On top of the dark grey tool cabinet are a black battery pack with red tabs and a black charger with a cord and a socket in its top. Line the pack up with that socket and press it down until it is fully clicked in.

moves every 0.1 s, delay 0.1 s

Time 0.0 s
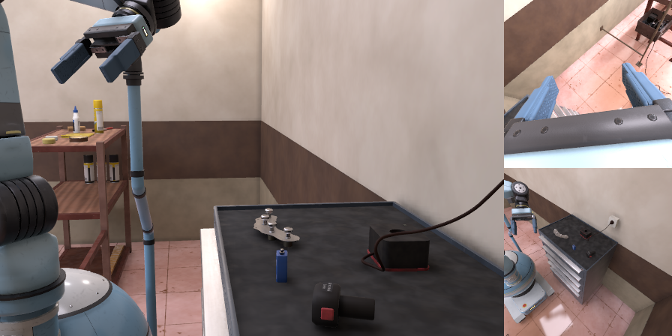C510 R434498444461559429413503550094e354445526

R500499500
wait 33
R504501498501499500483
R510505495502497500500
R520512489504493501500
R528517485506490501500
R535521481508487501500
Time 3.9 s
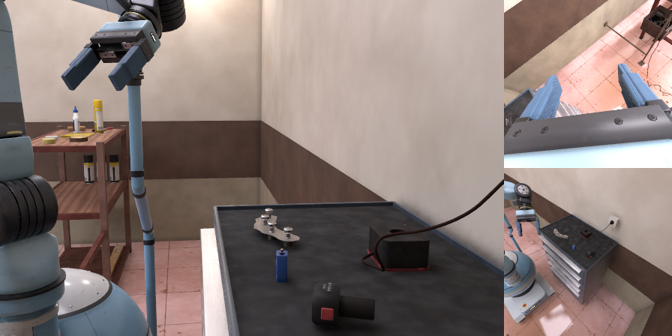C510 R440501440466562429410500544079e357444523

R539524478509484501500
R542527477509483501500
R542527478508482500500
R541527478508481500500
R541526479508481500500
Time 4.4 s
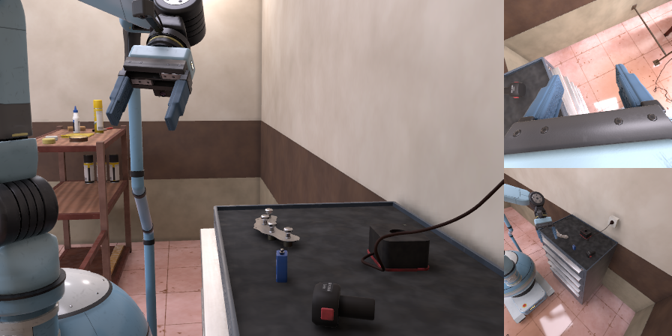C510 R463517427487573433401493511077e374442512

R541527479507480500500
R540527480506478499500
R540528481506477499500
R540528482505477499500
R539528482504476499500
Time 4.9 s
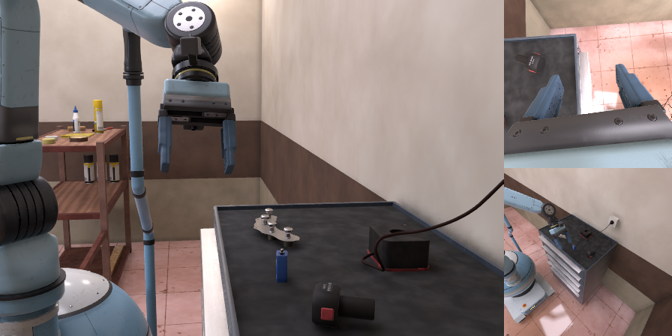C510 R482531417509580441403494476077e384443503

R538528484503475498500
R537528485502473497500
R535528486502473496500
R531526488501474496500
R528523491500475496500
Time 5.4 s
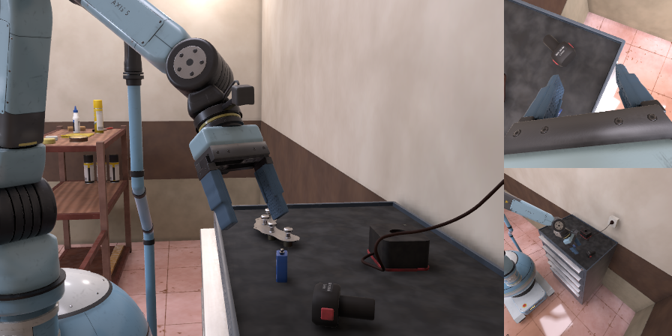C510 R502546409537582456424499435077e397446491

R521518493499479496500
R514513495498485496500
R510509498498489496500
R509508499499490497500
R508508498499491497500
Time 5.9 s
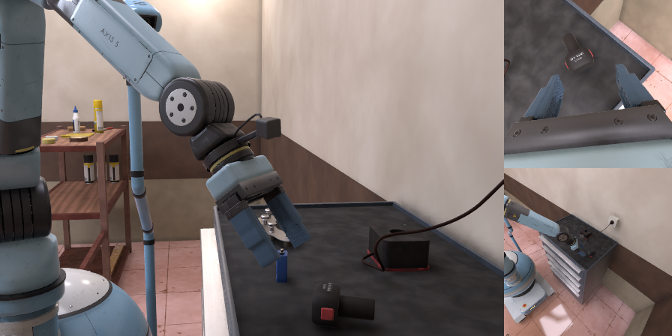C510 R511556406554578469449501414077e397451471

R508507499499491497500
R510509500499488497500
R511513498498485496500
R510511499497486495500
R507507500498490496500
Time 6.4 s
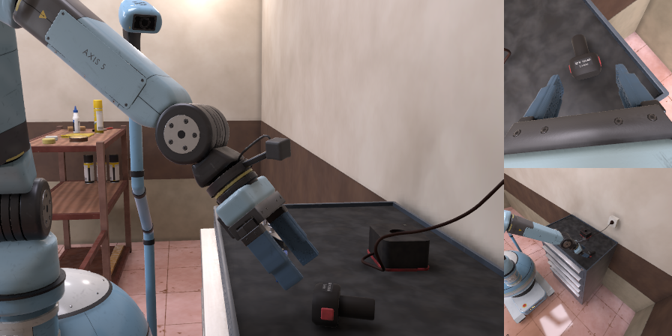C510 R516561405564574478467501406077e391458453

R503503501499494498500
hold
hold
hold
hold
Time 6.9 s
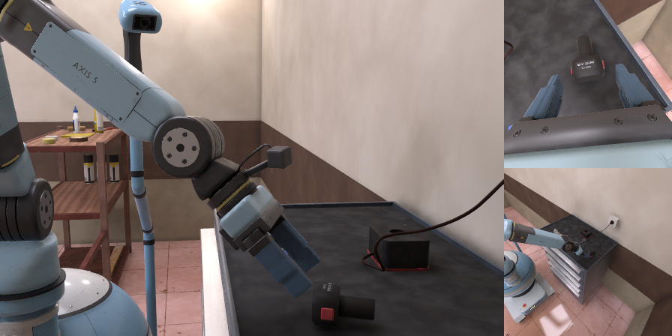C510 R517563405567572482474500403077e387463443

hold
R500498501
hold
R500498501
hold
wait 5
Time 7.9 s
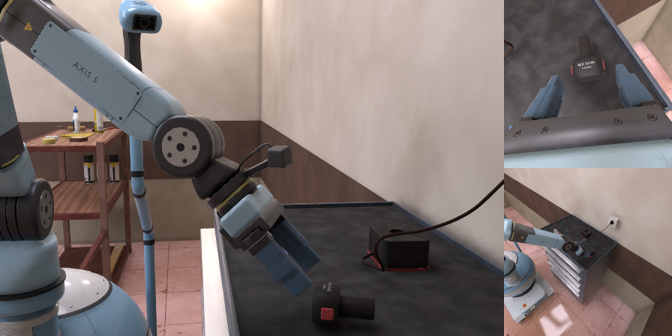C510 R517562405567572482474500403077e387463443

hold
hold
hold
hold
hold
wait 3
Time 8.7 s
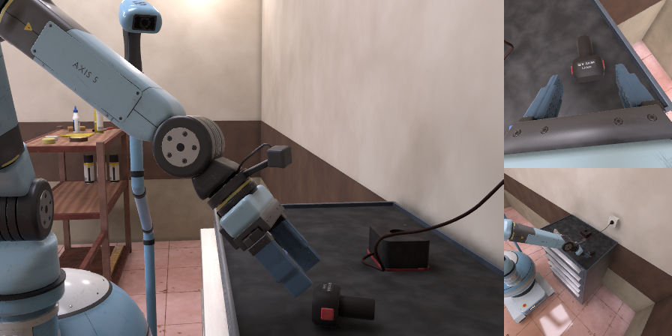C510 R517562405567572482474500403077e387463443

hold
hold
hold
R504503500e504504495
R509509500e509507491
R512515499e515509491
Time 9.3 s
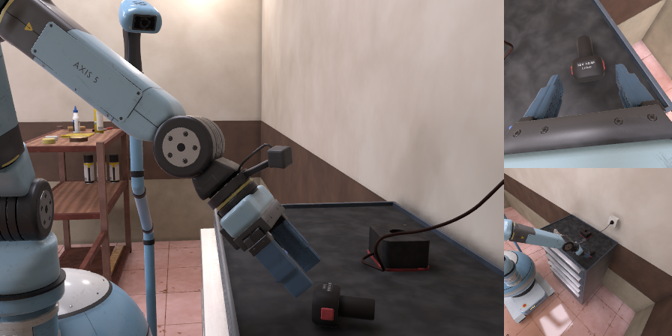C510 R518564405567572482474500403077e388464441

R513517499e518508492
R510514498
R507508499
hold
R501500500
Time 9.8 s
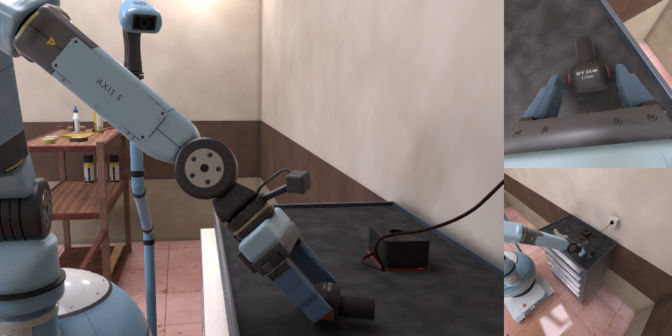C510 R523571404567572482474500403077e395467439

hold
R500499500500500499460
R500498500500500499460
R500498501500500500460
hold
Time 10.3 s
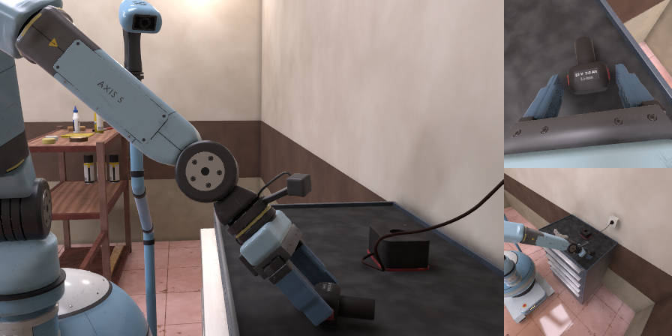C510 R524571404568571482474500403073e395467439

R500499501500500500460
R500499500500500500460
R500499500500500500490
R500499500500500500490
R500499501500500500490
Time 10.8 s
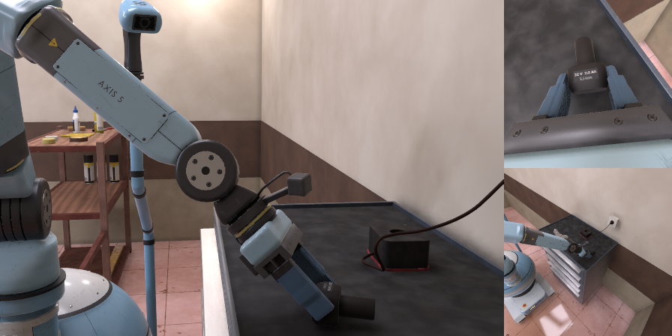C510 R524571404568571482474500403053e395467439

hold
hold
hold
hold
hold
hold
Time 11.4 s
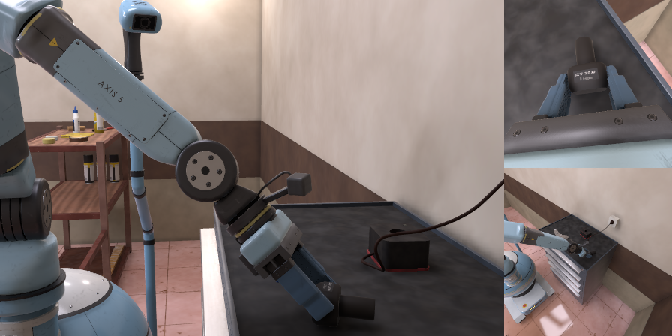C510 R524571404568571482474500403053e395467439

hold
hold
hold
hold
hold
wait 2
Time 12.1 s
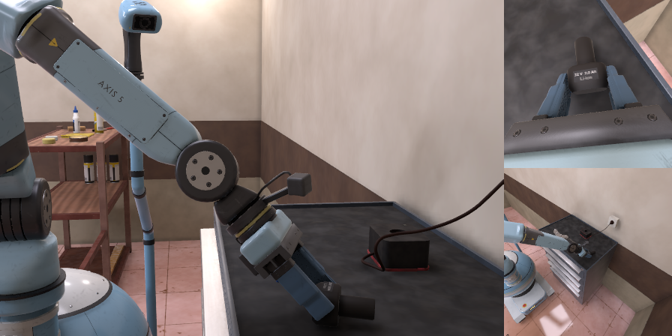C510 R524571404568571482474500403053e395467439

hold
hold
hold
R500491501e492502495
R501481503501501500500e486502492
R504469507510510497500e485499498
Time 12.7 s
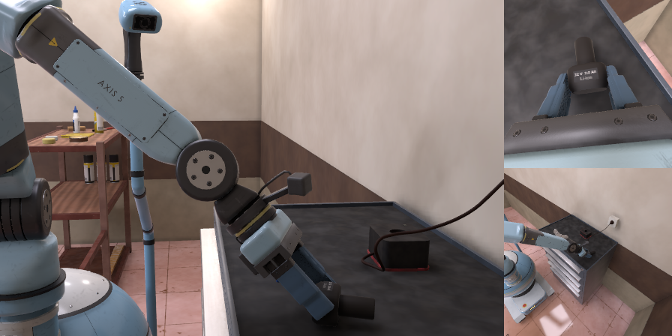C510 R524569404567572482474500403053e392468437

R507462514519520494500e491491510
R510461521525527493500
R513465525529531493500
R516470528530532492500
R516474529530532491500
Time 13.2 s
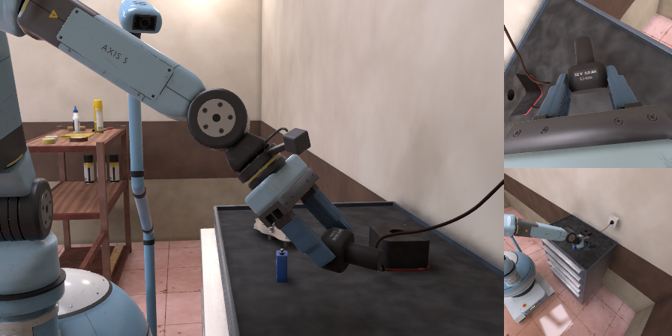C510 R528553412568572482443535426053e391462446

R517477530530532491500
R517480530531532492500
R518483531531532492500
R518485532531532492500
R519487533531532492500
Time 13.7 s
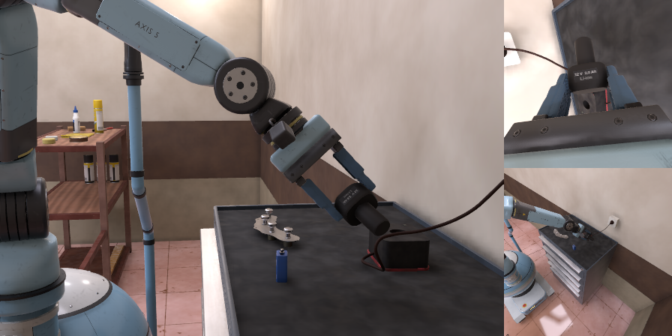C510 R537542427568571482428569498053e400454465

R519489531531533492500
R519492530530532492500
R518494530529530492500
R518496529529530492500
R518497528529530492500
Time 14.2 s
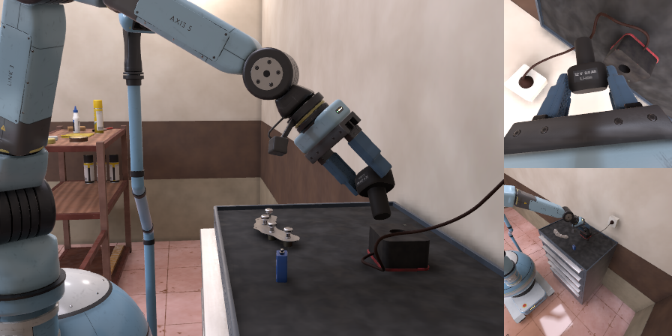C510 R548538444568571482460557571053e410451481

R519501527529530492500
R519504526529530492500
R520509524526527493500
R518512519521521494500
R514515512513513496500
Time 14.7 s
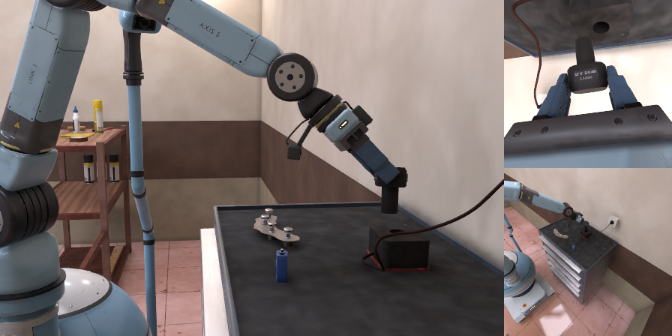C510 R558540457569570482513513598053e420453493

R509513505506506498500
R505508502
hold
hold
hold
